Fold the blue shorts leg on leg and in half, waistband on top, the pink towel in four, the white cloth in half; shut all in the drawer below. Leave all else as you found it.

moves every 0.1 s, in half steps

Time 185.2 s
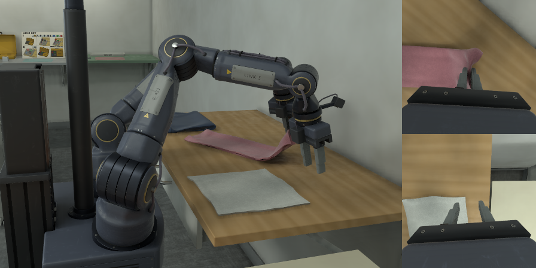C516 R576590495524597509535500406045e487524514 L581591583529594521572493431008e489532589

L470448523491500491500
L468450524491500491500e454476535
L467454526491500491500
L466462528491500491500
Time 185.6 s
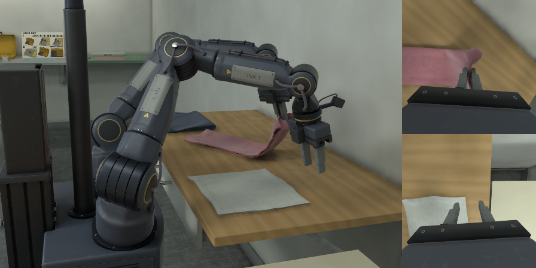C516 R576590495524597509535500406045e487524514 L574582589535593515571484432008e478526596

L465464530491500491500
L464468531491500491500
L462474530488500492500
L459476533488500492500
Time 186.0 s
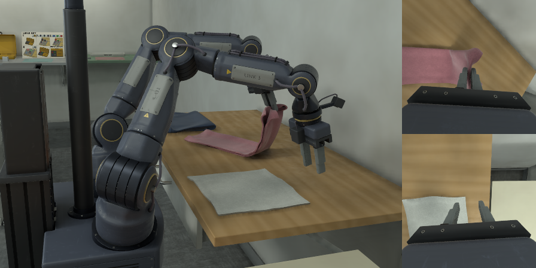C516 R576590495524597509535500406045e487524514 L566575596541591508570474433008e466522601

L457476537490500493500
L455478536490502493500
L455480536488502492500
L454484538488500492500
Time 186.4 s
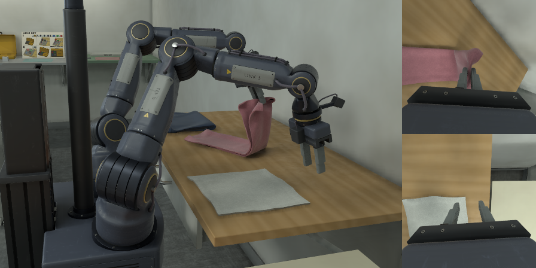C516 R576590495524597509535500406045e487524514 L557571604546589501568466435008e453518604

L454488538490500493500
L454492538490500493500
L454496538488502492500
L455502536487502494500
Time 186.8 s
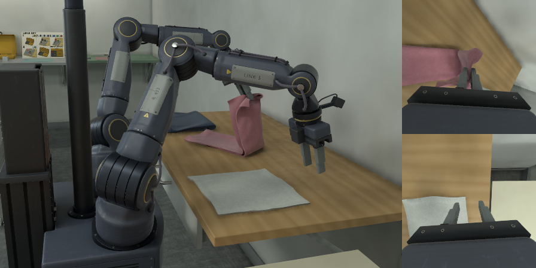C516 R576590495524597509535500406045e487524514 L547570613551586493565457438008e442516604

L457510537489502495500
L458516535489502495500
L456518534487502494500
L456522534488502492500
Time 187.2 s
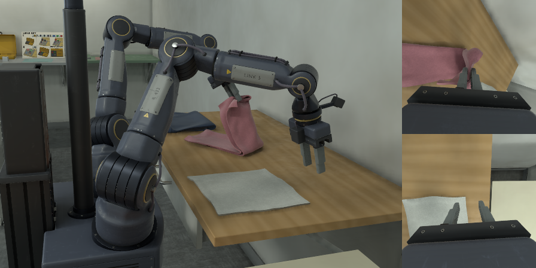C516 R576590495524597509535500406045e488524514 L538574621554583485562449441008e434514603

L458524535490502493500
L459528533489502495500
L463528529489502495500
L464532527489504495500
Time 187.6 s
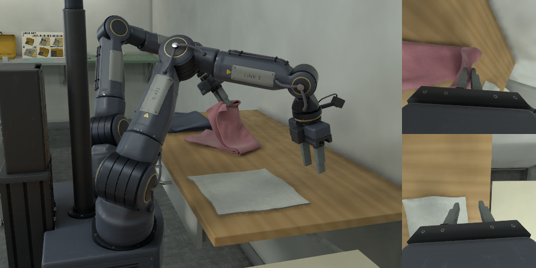C516 R576590495524597509535500406045e488524514 L530580628557579478559442444008e430514603

L467534526489504495500
L468540524488504496497e493518528
L469544522490504497500
L471546521491504496500
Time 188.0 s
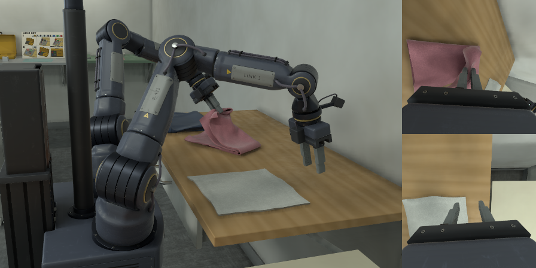C516 R576590495524597509535500406045e488524514 L524590634559575471555436447008e429518608

L472548520489502495500
L473550518490502497500
L476548517492504498500
L480544513493504496500
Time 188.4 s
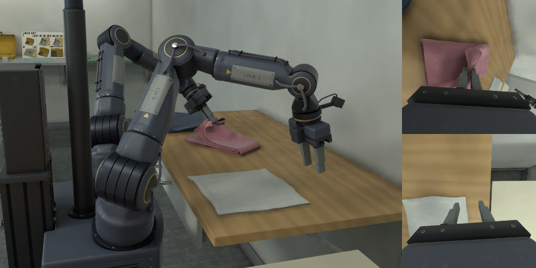C516 R576590495524597509535500406045e487524514 L518601638560572464552431450007e428522615

L483540512495502497500
L487528507496500498500
L492518503
L496510500498500499500
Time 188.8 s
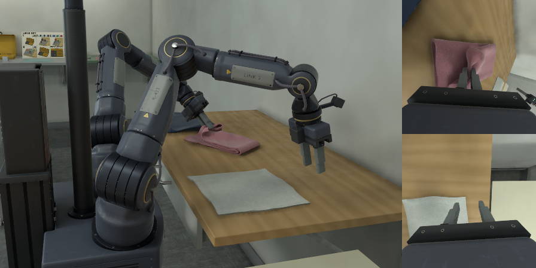C516 R576590495524597509535500406045e488524514 L516607640560570462552430451007e428526619

hold
hold
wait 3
L500496496
hold
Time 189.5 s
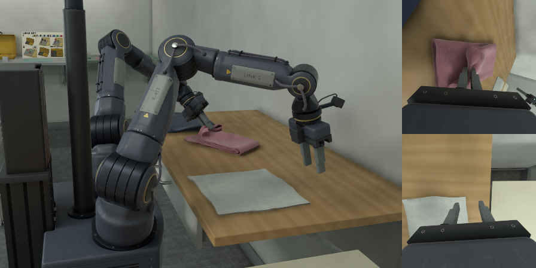C516 R576590495524597509535500406045e487524514 L516607640560570462552429451007e428526619

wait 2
L496498500
L495500502
L493500505
L491500509
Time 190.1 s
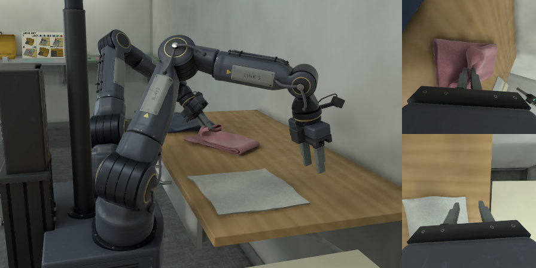C516 R576590495524597509535500406045e487524514 L516607640560570462552429452007e427527620

L489502513
L488502514
L489502513
L490502511
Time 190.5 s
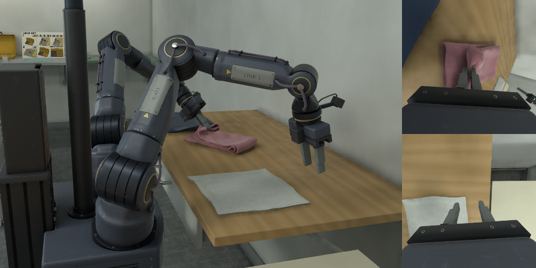C516 R576590495524597509535500406045e488524514 L514608644560570462551429451007e427528621

L492500507
L494500504
hold
L498498499
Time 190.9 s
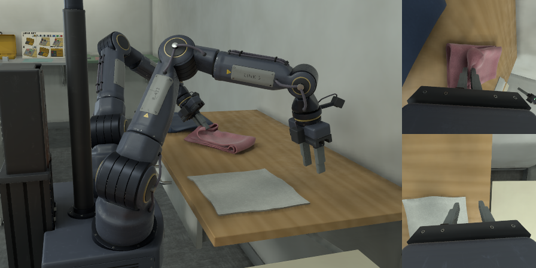C516 R576590495524597509535500406045e488524514 L512608645560570462552429452007e427528621

hold
hold
L499496497504502502540
L499494497506500505540
L498492499511500510540
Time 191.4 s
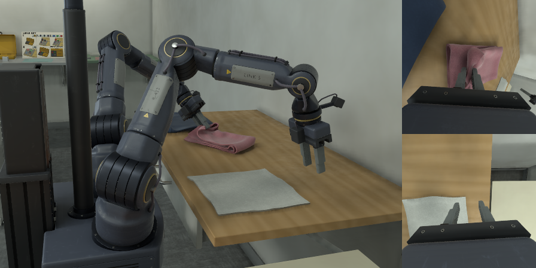C516 R576590495524597509535500406045e488524514 L512608645558573464554433449020e427527620

L498492499513500513540
L498490499516500517540
L496490498517500520540
L496492498519500521534
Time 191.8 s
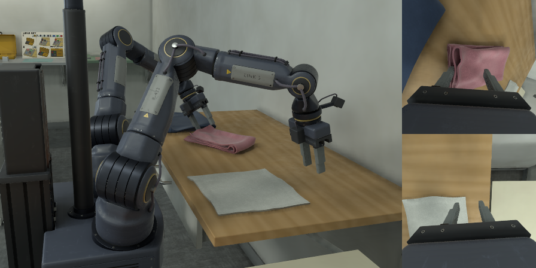C516 R576590495524597509535500406045e488524514 L512606646548584473561447442078e430523616

L496496498520500519500
L498496499520500519500
L497496501519500521500
L497496501521500521500
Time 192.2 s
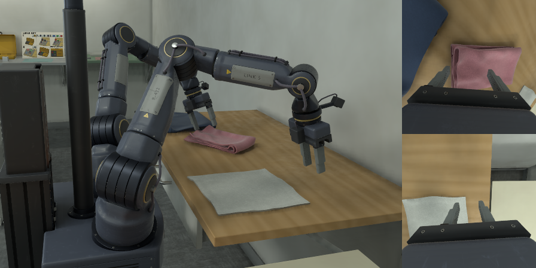C516 R576590495524597509535500406045e487524514 L512606646534593486568465435090e433520612

L496496500520500519500
L496496500518500518500
L498498499515500514500
L498500499513500511500
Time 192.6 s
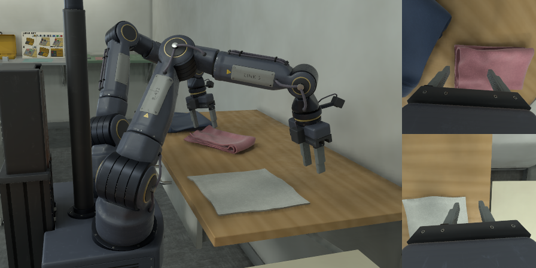C516 R576590495524597509535500406045e487524514 L511606646523597498571482432090e436519610

L496498498509500509500
hold
L499498497
hold
hold
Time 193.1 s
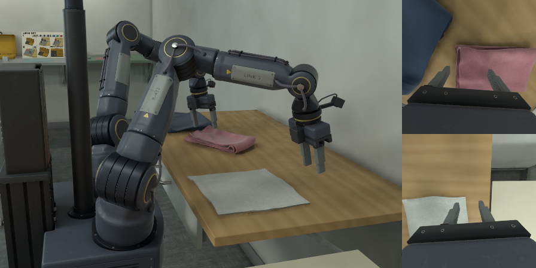C516 R576590495524597509535500406045e487524514 L511606647520598501572486432090e437518609

L503492495501498503500
L508486493501494503500
L516478490502492505500
L522470487503488508500
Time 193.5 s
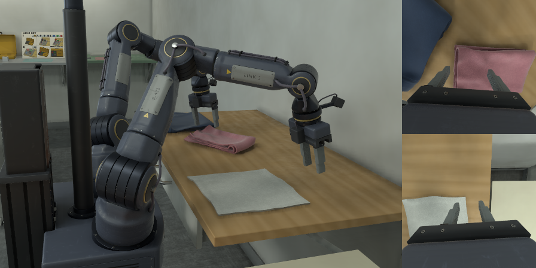C516 R576590495524597509535500406045e487524514 L513604646517598502574488434090e438518609

L527464482504486511500
L528460480504484511500
L527462482504484511500
L525468486503486508500
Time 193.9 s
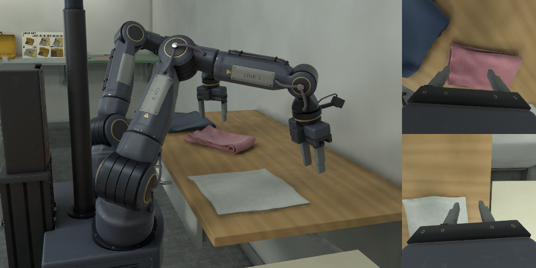C516 R576590495524597509535500406045e487524514 L519596642509599506582496443090e444519609

L516476490504490506500
L511482492502494505500
L505490494
hold
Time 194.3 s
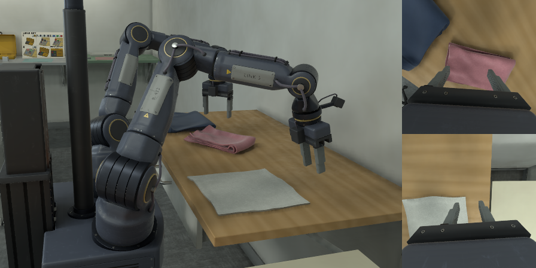C516 R576590495524597509535500406045e487524514 L522592641504600507585500448090e448520609

hold
hold
B496500500
B484500500
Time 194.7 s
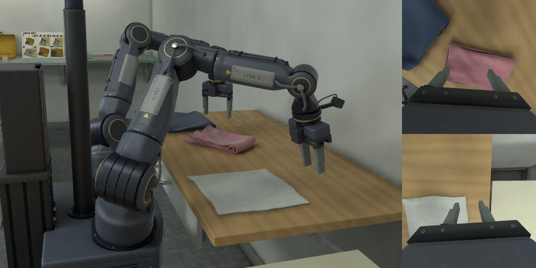C516 R575590495524597509535500406045e487524513 L522593640504600507585500447090e447520608

B469501499
B455501499
B449502500
B449502500
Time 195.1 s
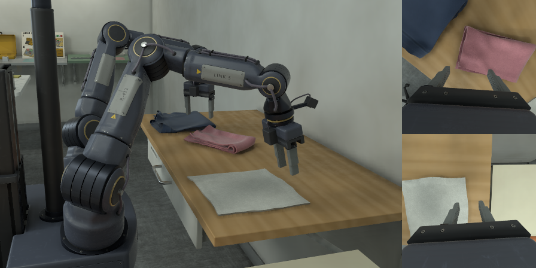C516 R555590489524597509535500406045e470524509 L502592635505600507585500447090e430519604

B454501499
B466501499
B480501500
hold
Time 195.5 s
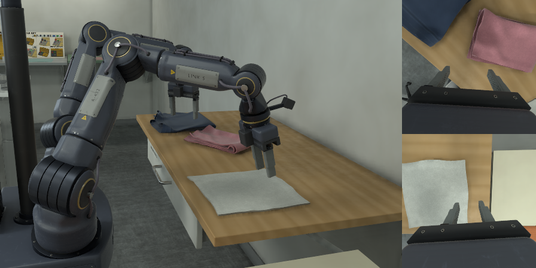C516 R543590486525597509534500406045e456524505 L490592632505600507585500447090e416520600

hold
hold
hold
L497496496500500500494
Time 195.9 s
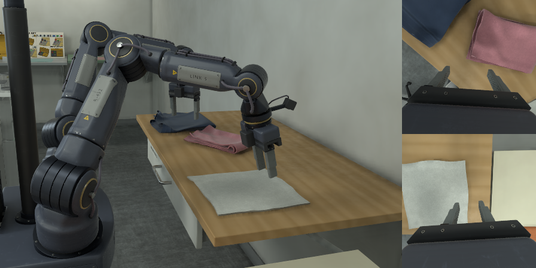C516 R544590486524597509534500406045e456524505 L491592632505600507585500447090e416520600

R500500500502504501500 L505498489500498500500
R504500502501510503500 L512500481497494501500
R505500503501518507500 L518498469496492500500
R507500504503524508500 L527498460495490502500
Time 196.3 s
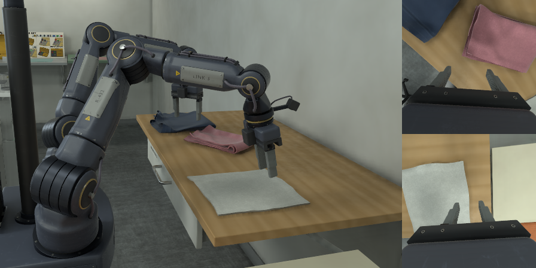C516 R545590487522597507525501403045e457526506 L494592628504600505587499451084e418520600

R508502506504528509500 L534498450495486502494
R509502509504530511500 L537500445493484501500
R512502508503532513500 L540498442490484502494
R513504509504534511500e533530510 L539498444492484503500
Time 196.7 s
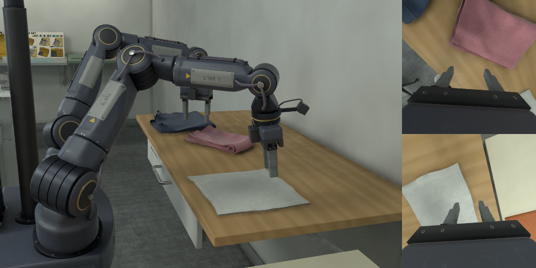C516 R548591489515599505502505400045e462530508 L503593616502600500592498462072e425522599

R515506510504534511500 L542500443492484503494
R513504511504532511500 L541500445493486501500
R514504512504532511500 L542500443493484501494
R516506513504534511500 L542500443490484502500
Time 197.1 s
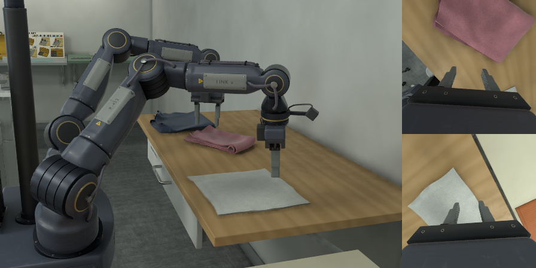C516 R551592492508600504476506403045e469535508 L512593604500600494596498473060e433524598

R516508513504532511500 L543502445490484502494
R516506513504532511500 L543502445493484501500
R515506514505534512500 L542500443493484501494
R515508514505532512500e538528490 L544500444492484503500
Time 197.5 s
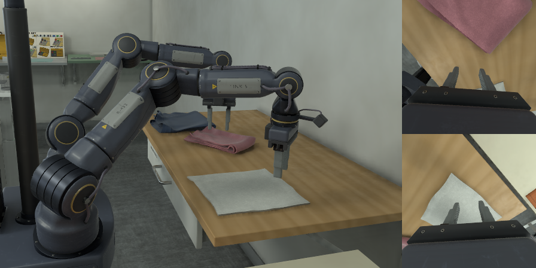C516 R555594495500600506453505412045e476540507 L522593593500599488599498485048e442528595

R518510513504532511500 L546502445492484503500
R518510513504534511500 L545504446491484500500e545528487
R517508515504534511500 L543502445491484500500e543530486
R517508515504532511500 L543502445493484501500e546528479
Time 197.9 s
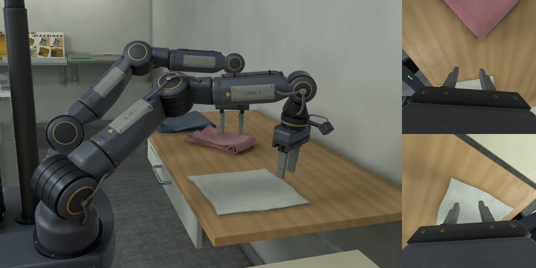C516 R559596499494599508432502427045e484545504 L532594581500598482600499498048e452533591

R519512516505532512500 L545504446492484503497
R521514517508532511500 L546508447490484502500
R521518520511532510500 L546516447490482502500
R521520520513530511500 L546524447490480502500
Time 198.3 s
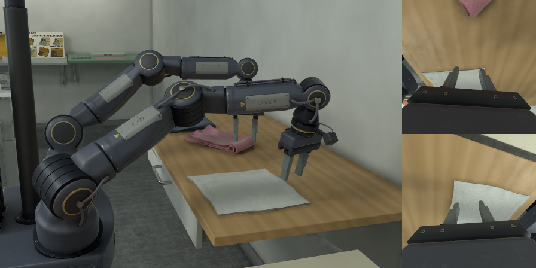C516 R564600503488598516416499445045e492550498 L542597570501597475599502511046e462540585

R523526521513532511500 L547532445490480502500
R526528520513532511500 L548538448488482501500
R523528521511528510500 L543538454490484502500
R521524517509524509500 L535532462493486501500
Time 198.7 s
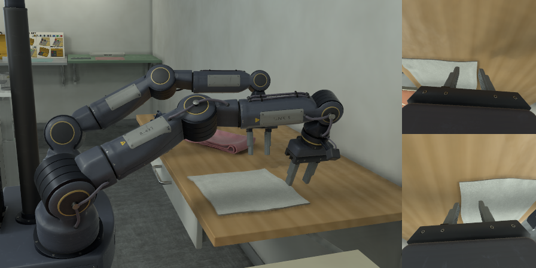C516 R570606508485595527407495464045e499557491 L552605559503595468597505523045e471550579

R513518513508518506500 L527524469494488499500
R507512508505512503500 L520516479496492500500
R502504505504506502500 L508508488497496501500
R500500500
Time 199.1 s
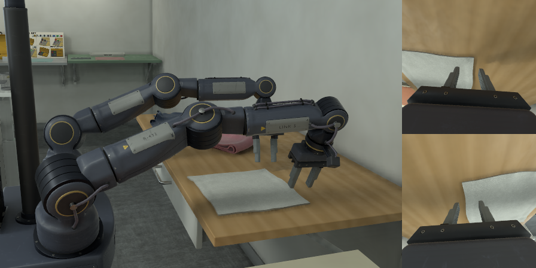C516 R572608509484594531404493472045e502561487 L556608556504594466596506528045e475557574

hold
hold
L497498501
hold
R496500498 L496500498
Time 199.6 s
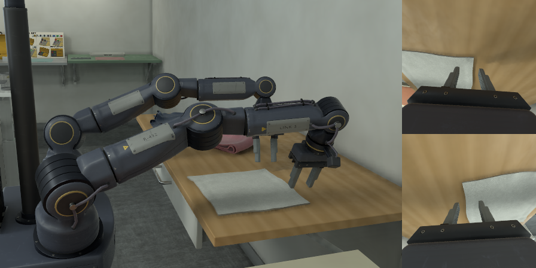C516 R572608509484594531404494472045e503561486 L556608556504594466596506528045e475557574

R496502496 L494500495
R494504490 L493502492
R494506486 L492506489
R493508483 L491510487
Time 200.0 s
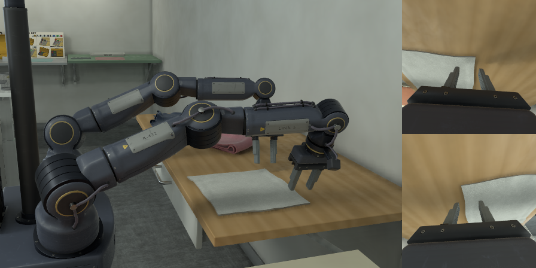C516 R571610507484594531404493472045e502560487 L556609554504594466596506528045e475555575

R492512485 L493512487
R493514487 L494514490
R497516492 L494516495
R497516496e499514506 L496516498
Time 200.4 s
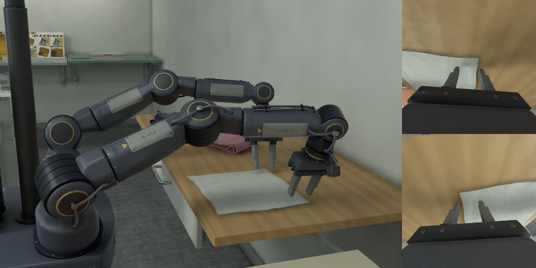C516 R571613505484594532404494472045e501560489 L555613552504594466596506528045e474554576

R496516498 L498514499
R497512501 L498512499
R497508501 L496510498
R498504499 L496506500
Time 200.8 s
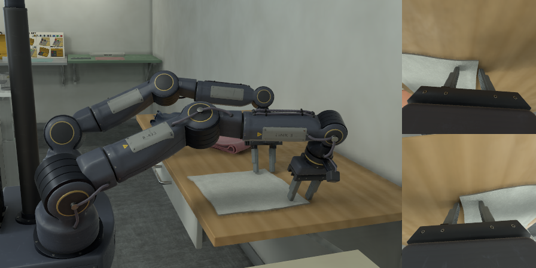C516 R571616505484594531404494472045e501561490 L555616552504594466596506528045e474555576

hold
R496500500 L497500501
R496500500
hold
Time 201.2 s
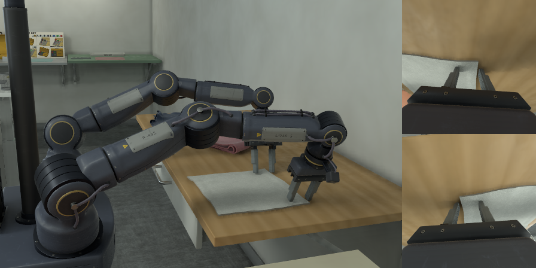C516 R571616505484594531404494472045e501561490 L555616552504594466596506528045e474555576

hold
R496500498499500497497 L496500498500500500497
R494500499 L496500500500500500508
R494498499500500500500 L494500499
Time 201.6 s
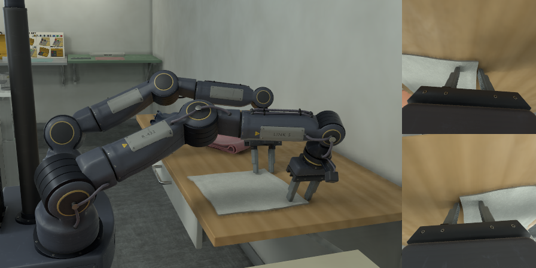C516 R570616505485594531404494471045e500561492 L555616552504594466596506528042e474555577

R495500497500502500496 L492500498500500500497
R495500497500502500497
R494498499500500500500 L495500497
R494500499500500500497 L495500497
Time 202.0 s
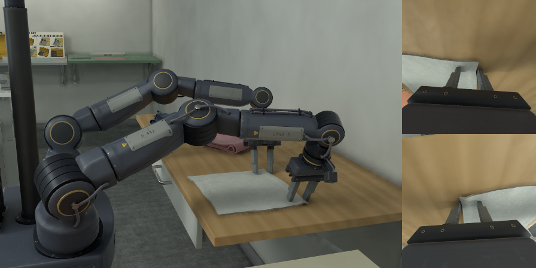C516 R569616504485594531404494472036e500560492 L554616552504594466596506528040e473554577

R494500499 L492500498501500498497
R494500499500500500497
R495500497 L494500499500500500497
R495500497500500500497 L495500497
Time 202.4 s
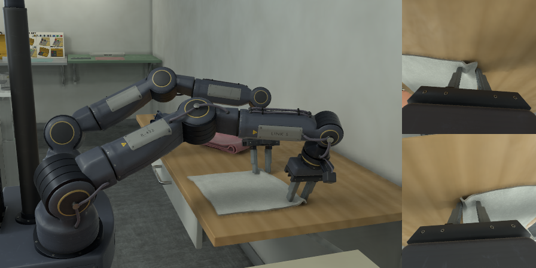C516 R569616504485594531404494472030e499560493 L553616552504594466596506528034e472552578

R494500499 L495500497500500500497
R494500499500500500497 L495500497
R495500497 L495500497500500500497
R495500497501500498497 L494500499
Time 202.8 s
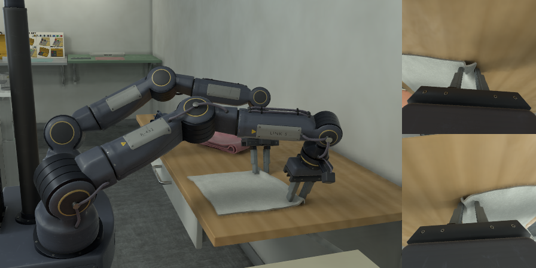C516 R568616504485594532404494472024e499559493 L552616551504594466596506528028e472552578

R494500499 L494500499500500500497
R496500500498500499497
L496500498501500498497
R498500499500498500497
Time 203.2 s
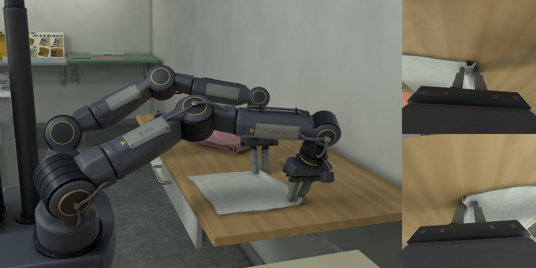C516 R568616504485594531404494472018e498558494 L552616551504594466596506528022e471551579

L498500499500500500497
R498500499500500500497
L498500499500500500497
R497500501500500500497
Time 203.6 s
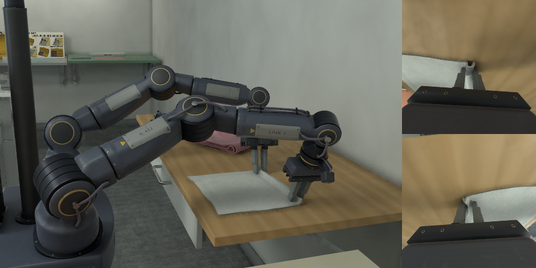C516 R567616504485594531404494472013e498558494 L552616551504594466596506528016e471551579

L498500499500500500497
R498500499501500498497
L500500500501500498497
R498500499500500500497
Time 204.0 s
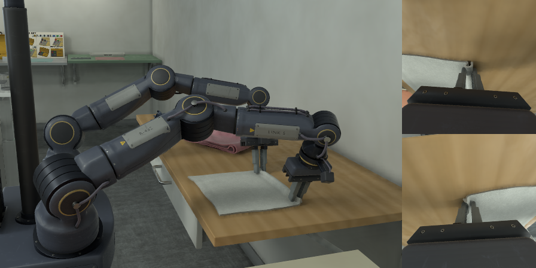C516 R567616504485594531404494472006e498558494 L552616551504594466596506528012e471551578

hold
R498502499 L498502499500500500500
R498502499500500500497 L498500499500500500496
hold
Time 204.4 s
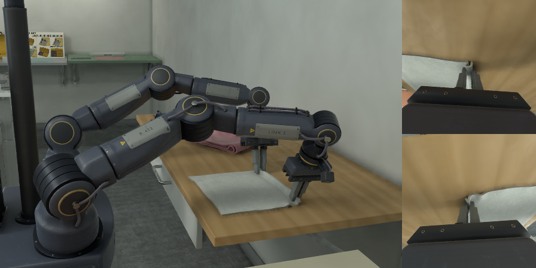C516 R567616504485594531404494472004e498558494 L552616551504594466596506528010e471551578

hold
hold
L498502499500500500497
R500502500498502499504
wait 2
R498502499501500498500
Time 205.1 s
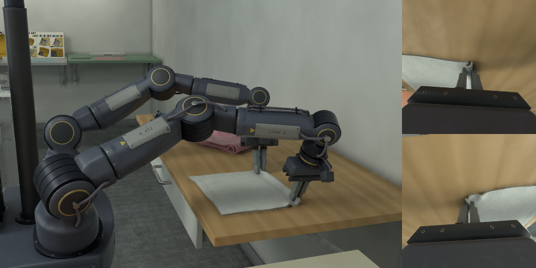C516 R567616504485594531404494472005e498558494 L552616551504594465596506528010e472551578

hold
hold
R496496498 L497494501501500498497
R495490497502500496500 L494488499503500495500
